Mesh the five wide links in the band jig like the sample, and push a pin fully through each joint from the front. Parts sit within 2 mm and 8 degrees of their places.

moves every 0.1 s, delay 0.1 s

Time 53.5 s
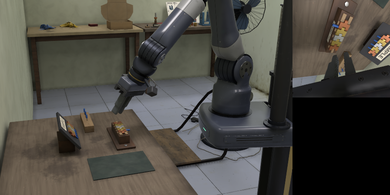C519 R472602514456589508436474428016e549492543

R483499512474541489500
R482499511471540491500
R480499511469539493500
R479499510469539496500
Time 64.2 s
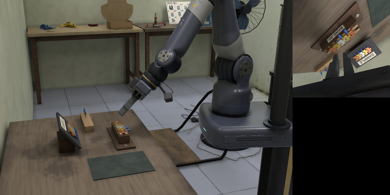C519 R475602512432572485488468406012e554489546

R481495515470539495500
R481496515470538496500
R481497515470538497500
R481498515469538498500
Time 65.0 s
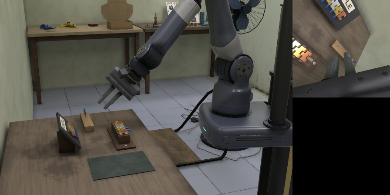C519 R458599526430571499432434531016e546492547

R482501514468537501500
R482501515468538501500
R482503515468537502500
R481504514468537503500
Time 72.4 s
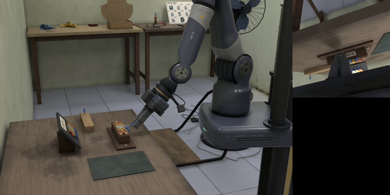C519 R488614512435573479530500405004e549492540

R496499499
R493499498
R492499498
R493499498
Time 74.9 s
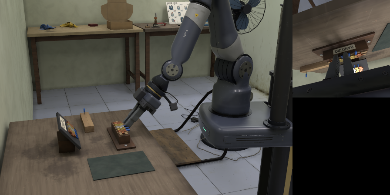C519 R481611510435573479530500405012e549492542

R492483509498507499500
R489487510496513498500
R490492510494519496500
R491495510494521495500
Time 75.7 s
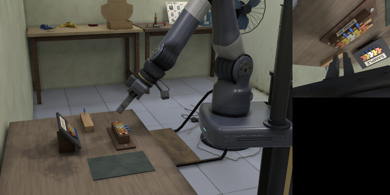C519 R474603518437577497486486402012e554489546

R484497518481542489500
R483497518477544489500
R482499517474543489500
R482499517473543490500
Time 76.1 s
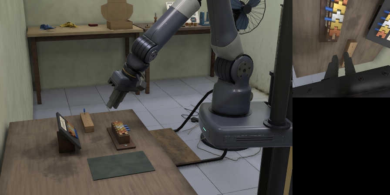C519 R466601527455589508426467442016e547491548

R481499516471542493500
R480499514469541496500
R478499514468541498500
R477499514468540500500
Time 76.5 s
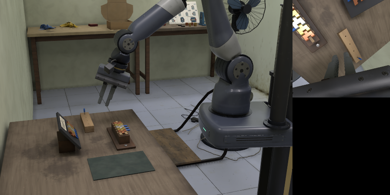C519 R459601532464593494407464504016e543493552

R477500514468539503500
R477500515469538505500
R480501513475532505500
R484501511481526505500
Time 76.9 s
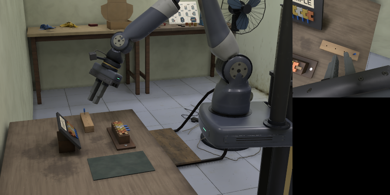C519 R447601539449582474434482573016e537495559

R486501509483523505500
R487505510486519504500
R488511511491513503500
R491510508495507502500
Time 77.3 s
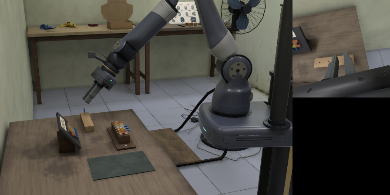C519 R441604544436572474461498592016e532497561

R496506504
R499502501
hold
hold
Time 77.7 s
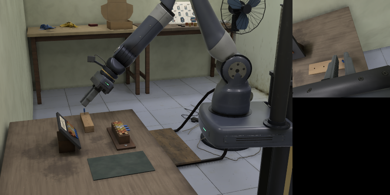C519 R439606545434571475464500593016e530499561

hold
R501499500
R501500500
R501503500
R500507500
R500509500
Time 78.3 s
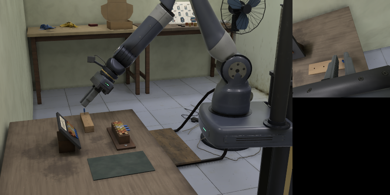C519 R439607545434571475464500593016e529500561

R500508500
R500505500
hold
hold
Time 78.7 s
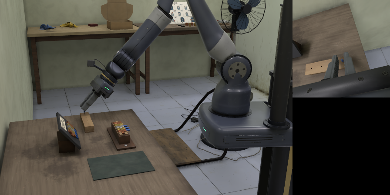C519 R439610545434571475464500593016e527501561

R501499501500500500493
hold
R501499501500500500495
R501499500500500500497
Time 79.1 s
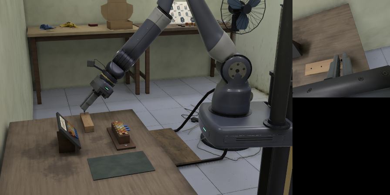C519 R439610545434571475464500593006e527501561

hold
R501500500500500500497
hold
hold
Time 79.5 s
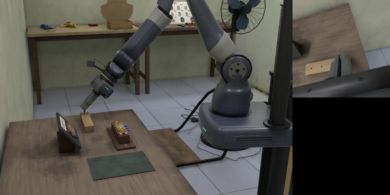C519 R439610545434571475464500593004e527501561

hold
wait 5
R501496500
R501492501
R501488501
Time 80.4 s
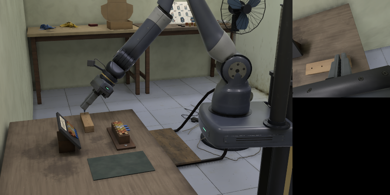C519 R439609545434571475464500593004e528500561

R501486500501499500500
R502487498504493499500
R505491497508486497500
R509494497512481495500
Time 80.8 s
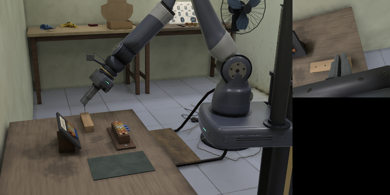C519 R440604544437573473457497590004e531498561

R514495495516475493500
R518496494519471492500
R524498494524468492500
R529500493528463492500
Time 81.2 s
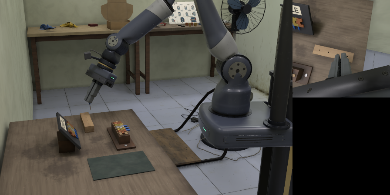C519 R446603542456586473426483565004e534496560

R531500492531460493500
R531501492532460496500
R530501492532461499500
R529502491532461502500
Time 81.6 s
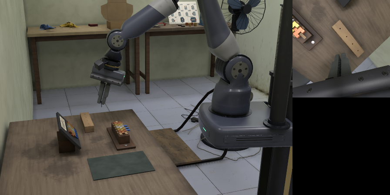C519 R459603538473596496404473502004e538494554

R528503490530459506500
R527502489528458508500
R526502488524459510500
R525503485521458512500
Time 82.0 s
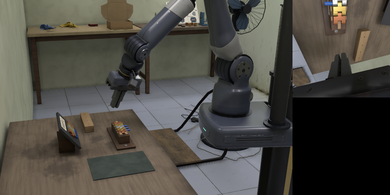C519 R471604533459589519425479437004e547492547

R522504486516462511500
R518505487511467509500
R516505488508470507500
R516505488507472506500
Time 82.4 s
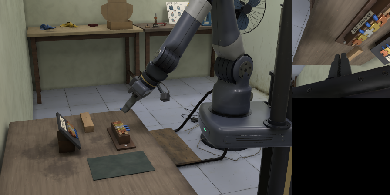C519 R481607526437577507478491403004e554489545

R514505489505475505500
R512505489504476505500
R512506490503477504500
R512508489503478503500
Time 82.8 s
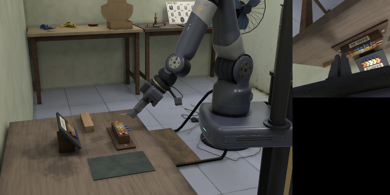C519 R486609521432573491510497401004e555489545

R510512489502484502500
R507514490501490501500
R502509494
R499503498
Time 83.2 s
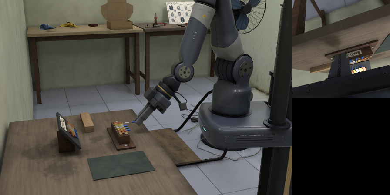C519 R489614517433571479530500405004e549492542

hold
hold
R500499500
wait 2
R499499501
R498498501
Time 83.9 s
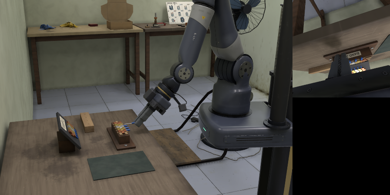C519 R489614516433571479530500405004e549492542

R498498500
R497499500
R496500500
R496500499
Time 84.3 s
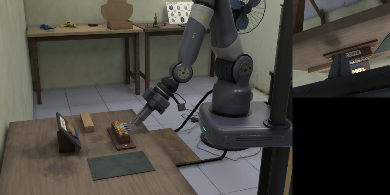C519 R488614516433571479530500405004e548492542

hold
hold
R500499501
R497499499
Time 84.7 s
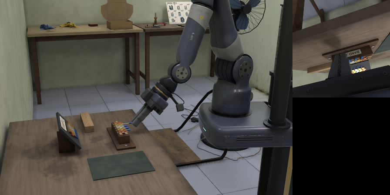C519 R487614516433571479530500405004e548492542

R493500498
R492500498
R493499498
R493499498
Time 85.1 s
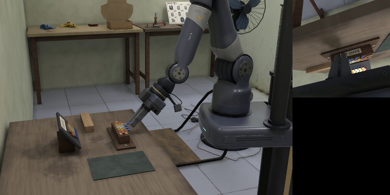C519 R484614515433571479530500405004e547492542

R494500498
R495500498
R496499499
R498499500
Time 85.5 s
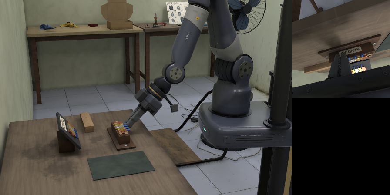C519 R482614514433571479530500405004e546493542

hold
hold
R499499502
R499499503500500501510
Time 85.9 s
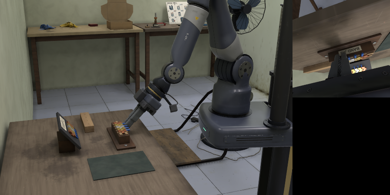C519 R481614514433571479530500405004e546493542

R499500502500500501508
hold
R500500501
R500499501
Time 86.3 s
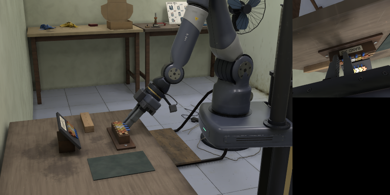C519 R481614514433571479530500405012e545493542

R500496501
R500492501
R501488501
R503485501499500500540
